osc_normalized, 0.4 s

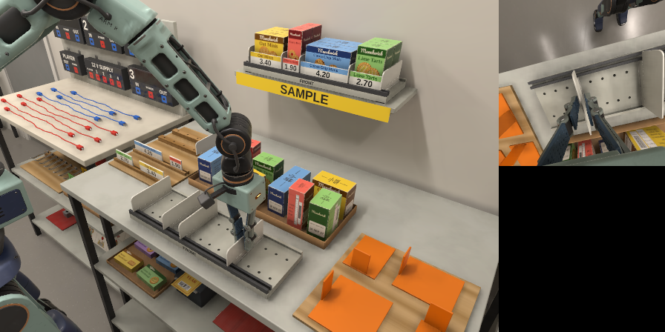R 396 -415 69, 9 0 -100, -2 100 0, 16. Base. Camera -106 -822 665, 67 52 -52, 61 -79 -1

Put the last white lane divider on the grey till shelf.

[0.007, 0.055, 0.316, 0.000, 0.000, 0.000, 0.77, 0.000, 0.000, 0.000]
